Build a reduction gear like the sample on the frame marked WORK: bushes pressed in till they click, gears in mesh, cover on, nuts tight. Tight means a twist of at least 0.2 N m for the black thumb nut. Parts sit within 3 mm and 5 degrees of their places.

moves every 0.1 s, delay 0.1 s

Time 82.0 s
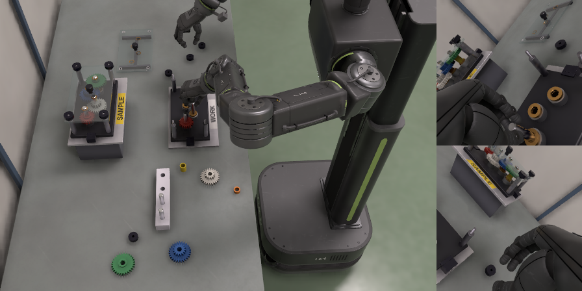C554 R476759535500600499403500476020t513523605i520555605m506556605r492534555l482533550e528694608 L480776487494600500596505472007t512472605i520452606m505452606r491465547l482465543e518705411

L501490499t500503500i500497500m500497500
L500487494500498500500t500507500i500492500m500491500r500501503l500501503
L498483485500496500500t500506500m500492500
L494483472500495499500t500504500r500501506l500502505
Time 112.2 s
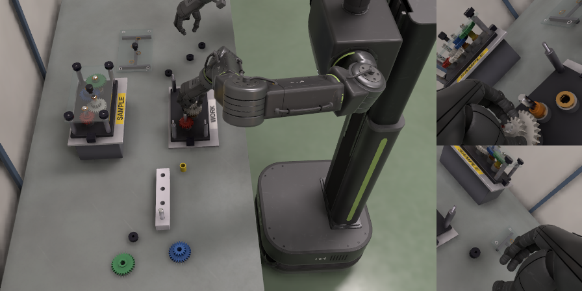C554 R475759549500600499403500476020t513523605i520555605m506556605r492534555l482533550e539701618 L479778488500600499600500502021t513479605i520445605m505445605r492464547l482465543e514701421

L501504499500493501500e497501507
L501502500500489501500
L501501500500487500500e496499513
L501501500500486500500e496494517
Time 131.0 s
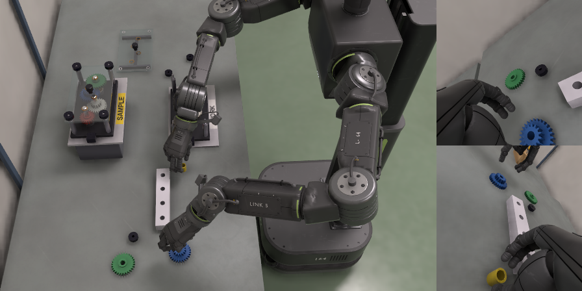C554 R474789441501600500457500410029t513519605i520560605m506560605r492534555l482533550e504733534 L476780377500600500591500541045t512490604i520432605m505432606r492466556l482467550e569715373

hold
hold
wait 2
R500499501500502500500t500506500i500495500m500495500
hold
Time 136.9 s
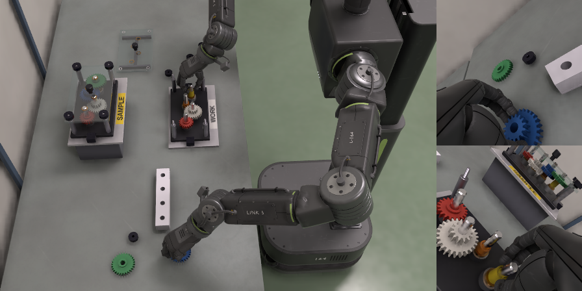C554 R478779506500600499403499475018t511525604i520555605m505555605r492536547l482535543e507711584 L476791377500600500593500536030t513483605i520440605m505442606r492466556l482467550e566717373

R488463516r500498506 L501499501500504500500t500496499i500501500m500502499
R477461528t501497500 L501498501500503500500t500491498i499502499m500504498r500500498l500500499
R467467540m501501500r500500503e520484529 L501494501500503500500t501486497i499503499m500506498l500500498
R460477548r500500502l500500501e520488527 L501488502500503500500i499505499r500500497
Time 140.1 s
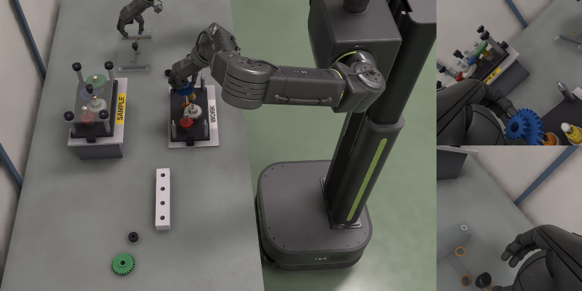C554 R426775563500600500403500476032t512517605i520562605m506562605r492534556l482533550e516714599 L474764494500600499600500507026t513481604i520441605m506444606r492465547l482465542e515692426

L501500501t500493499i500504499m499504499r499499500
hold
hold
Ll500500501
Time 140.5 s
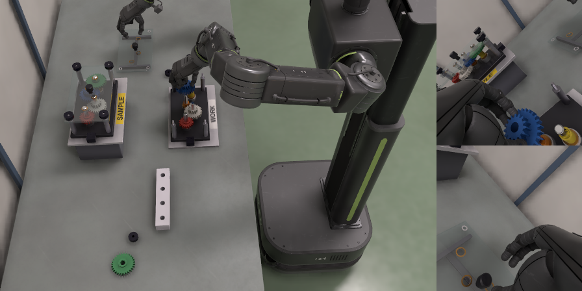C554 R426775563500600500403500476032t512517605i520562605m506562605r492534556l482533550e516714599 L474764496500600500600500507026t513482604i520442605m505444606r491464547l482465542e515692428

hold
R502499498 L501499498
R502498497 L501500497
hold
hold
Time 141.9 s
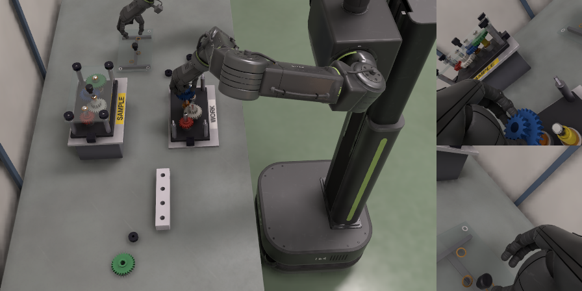C554 R426774563501600500403500476032t512517605i520562605m506562605r492534556l482533550e516714599 L474770495500600500598500519026t513482604i520442605m505444606r491464547l481465543e514692432

L501520499e494518501
L501518499e495517499
L501513499500501500500e496514499
L501506499500505500500
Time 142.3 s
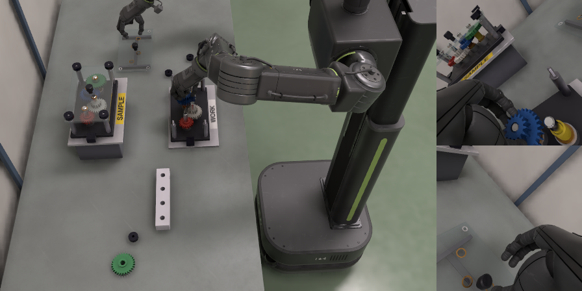C554 R426774563501600500403500476032t512517605i520562605m506562605r492534556l482533550e516714599 L474776495500600500598500518026t513482604i520442605m505444606r491464547l481465543e512697433

L501503499500509500500
L501501499500512500500
L501501499500514501500
L501500499500514500500
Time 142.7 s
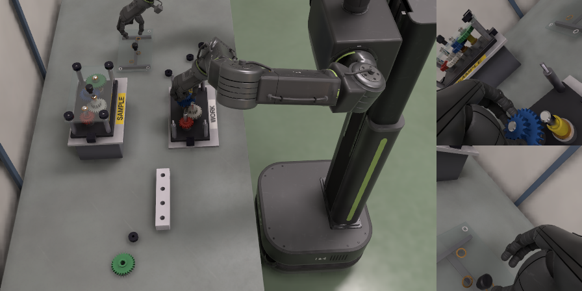C554 R426774563500600500403500476032t512517605i520562605m506562605r492534556l482533550e516714599 L474777495500600500600500509026t513482604i520442605m505444606r491464547l481465543e512698431

L501501499500514500500
L501503499
L501505499501505500500
L501505499
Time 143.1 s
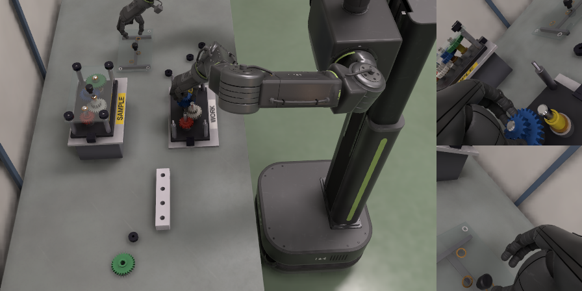C554 R426774563501600500403500476032t512517605i520562605m506562605r492534556l482533550e516714599 L474778495500600499600500495026t513482604i520442605m505444606r491464547l481465543e513698428

hold
hold
hold
hold
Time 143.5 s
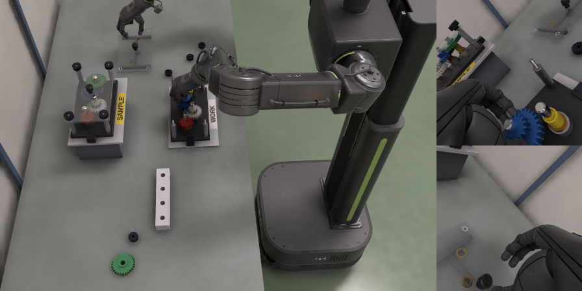C554 R426774563501600500403500476032t512517605i520562605m506562605r492534556l482533550e516714599 L474779495500600500600500494026t513482604i520442605m505444606r491464547l481465543e513699427

L501498499t499494499i499502500m501502499
Lt500498500i500501500m500501500
L501496499t500501500i500499500m500499500
L501495499t500502500i500499500m499499500
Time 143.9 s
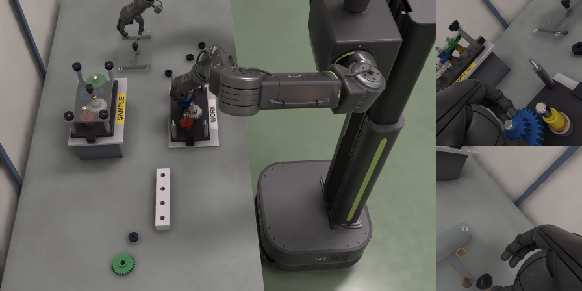C554 R426774563501600500403500476032t512517605i520562605m506562605r492534556l482533550e516714599 L474779495500600500600500494027t513482605i520441605m505443606r491464547l481465543e513699427

L502492499t500502500i500498500m500498500e502492501
L501488499t500502500i500497500m500497500e503489500
L500480495500497500500t500506500i500494500m500492500r500500501l500500501
L498473488500494500500t500511500i500488500m500486499r500501504l500501503
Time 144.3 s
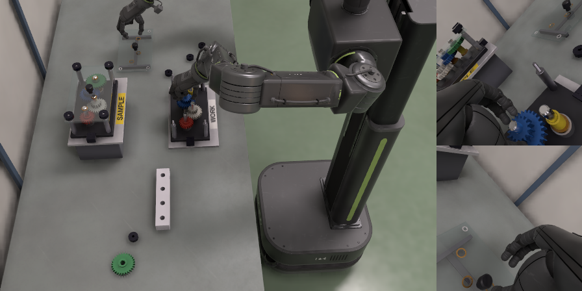C554 R426774563501600500403500476032t512517605i520562605m506562605r492534556l482533550e516714599 L474775494500600500600500495034t512485605i520437605m504440606r491464548l481465543e514696427

L493471471500492500500t500515500i500484500m500483499l501502505
L489474453500491500500t500515500i500484500m501484499r500502505l501501503
L485481439500491500500t500509500i500491500r500500503e521491458
L483489432500491500500r500500502l500500501e523496456
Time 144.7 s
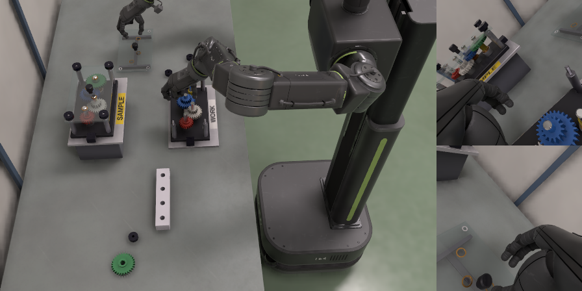C554 R426774563501600500403500476032t512517605i520562605m506562605r492534556l482533550e516714599 L471767485500600500600500503066t512500605i520421605m505422605r491466552l482466547e517692421

L482495430499491500500m500498500r500500502e523501458
L482498430499491500500l500500501e523505460
L482500430499491500500l500500501e523513460
L482502430500491500500e523519461
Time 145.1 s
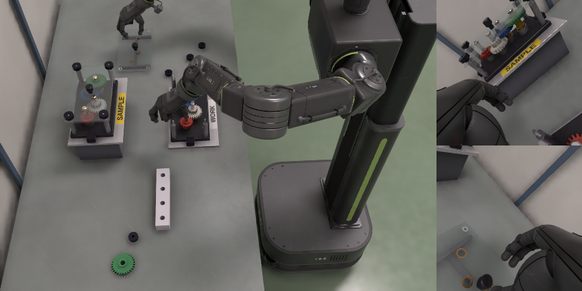C554 R426774563500600500403500476032t512517605i520562605m506562605r492534556l482533550e516714599 L465765462500600500599500513070t512502605i520419605m505419605r491466555l482466548e525691406

L482504430500491500500r500501501e522519466
L482504429500491500500e521521470
L482505429499491500500e519523474
L482505430499491501500e518520478
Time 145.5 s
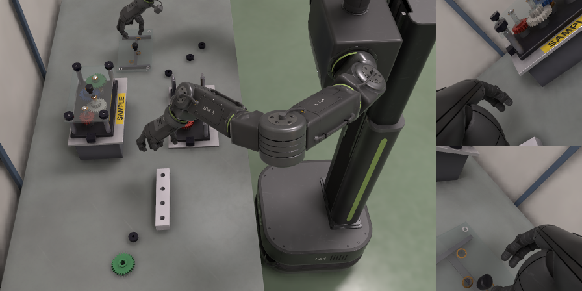C554 R426774562501600500403500476032t512517605i520562605m506562605r492534556l482533550e516714599 L459766439500600501597499523070t512502605i520419605m505419605r491466556l482466549e533697394

L482506430499491501500e514515484
L482506430500490501500e512510488
L482506430500490500500
L482507431500490500500
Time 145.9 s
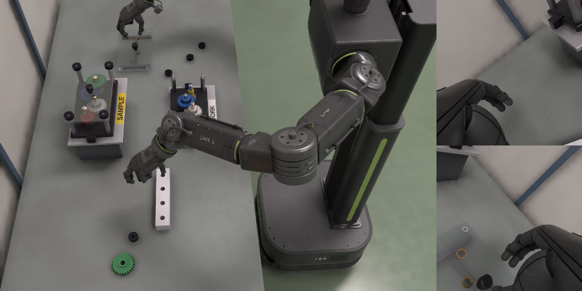C554 R426774562500600500403500476032t512517605i520562605m506562605r492534556l482533550e516714599 L452769412500600501594499534070t512502605i520419605m505419605r491467556l482466549e540703387

L482508431499491500500
L482509432499491501500
L482510432499491501500e492512505
L483512433499491501500e486513509
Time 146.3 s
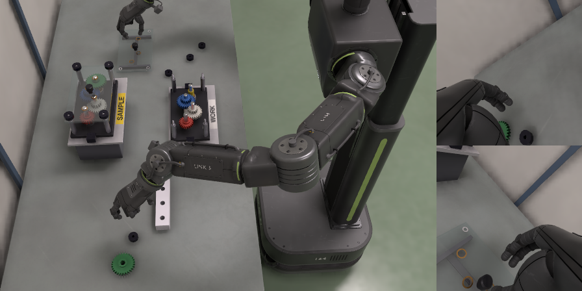C554 R426774562500600500403500476032t512517605i520562605m506562605r492534556l482533550e516714599 L446772389501600501590499544070t512502605i520419605m505419605r491467556l482466549e540708386

L483516438499491501500
L485520445499491501500
L489522461499492501500
L494521477499493501500
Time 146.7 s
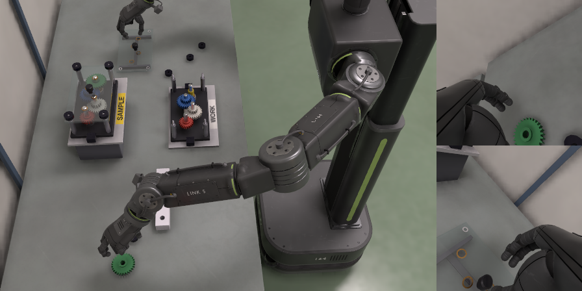C554 R426774562500600500403500476032t512517605i520562605m506562605r492534556l482533550e516714599 L442777371501600501586499552070t512502605i520419605m505419605r491467556l482466549e536712389

L498515491
hold
hold
hold
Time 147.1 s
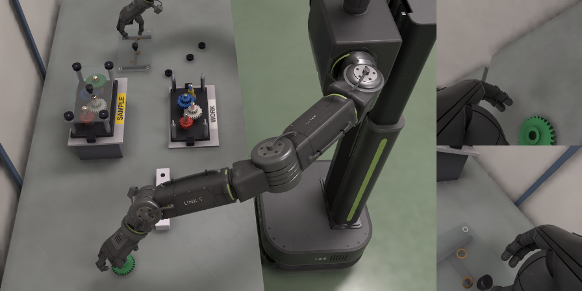C554 R426774562500600500403500476032t512517605i520562605m506562605r492534556l482533550e516714599 L441782367500600500583500556070t512502605i520419605m505419605r491467556l482466549e532717392

hold
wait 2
L502498502
L502498503
hold
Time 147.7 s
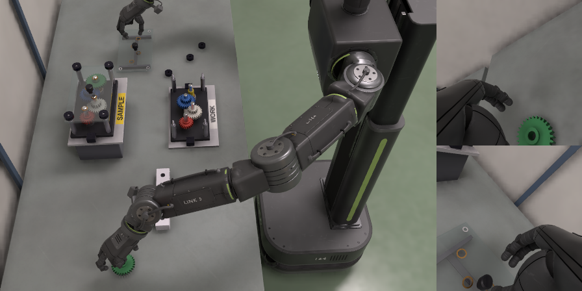C554 R426774562501600500403500476032t512517605i520562605m506562605r492534556l482533550e516714599 L441782368500600500583500556070t512502605i520419605m505419605r491467556l482466549e532717392

hold
hold
L501510501
L501520501500499500500
L501526501
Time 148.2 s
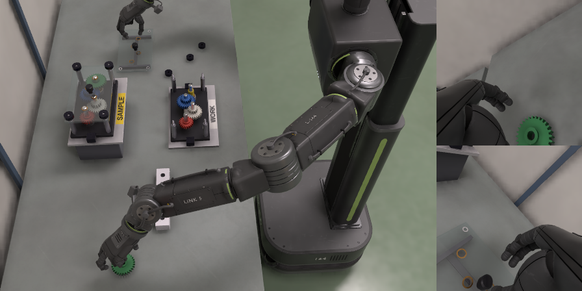C554 R426774562500600500403500476032t512517605i520562605m506562605r492534556l482533550e516714599 L441783368500600500583500556070t512502605i520419605m505419605r491467556l482466549e532717392

L501526501
L501521501
L502516501
L502509501500500501500
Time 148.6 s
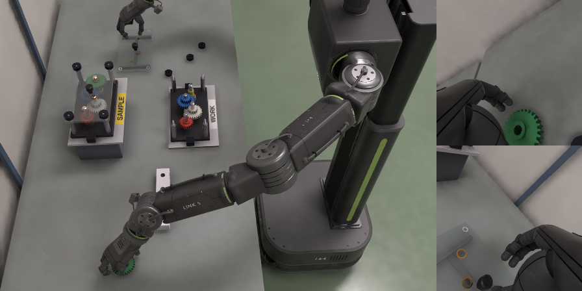C554 R426774562501600500403500476032t512517605i520562605m506562605r492534556l482533550e516714599 L440792368500600500582500557070t512502605i520419605m505419605r491467556l482466549e530722394

L502504501
hold
hold
hold
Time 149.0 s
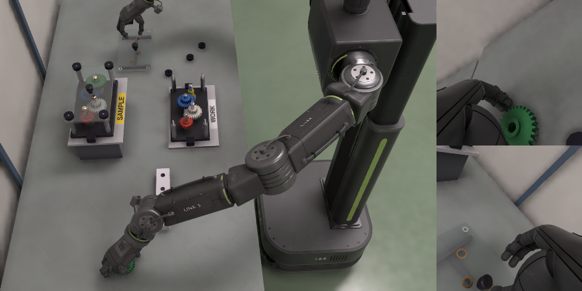C554 R426774562500600500403500476032t512517605i520562605m506562605r492534556l482533550e516714599 L441794368500600500582500557070t512502605i520419605m505419605r491467556l482466549e530723394

hold
L502500501500501500500t500496500i500505500m500506501l501501501
L502500501500502500500
L502500501500503500500
L502500500500503499500t500497500i500504500m500505500
L502500501501504499500t500497500i500505500m500505500
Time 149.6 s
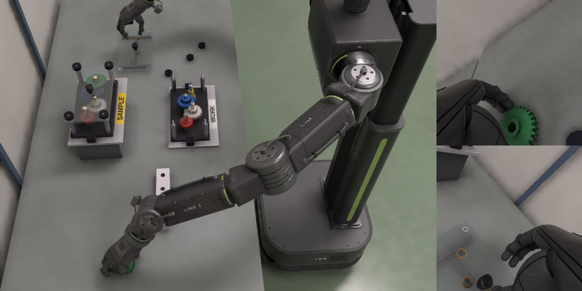C554 R426774562500600500403500476032t512517605i520562605m506562605r492534556l482533550e516714599 L440794368499600500583501555063t513499605i520424605m505422606r491467556l482467550e530723394

hold
L502500501501504500500t500497500i500505500m500505500
L502500501500504500500t500500499i499500500m500505500
L502500500500504500500t500502500
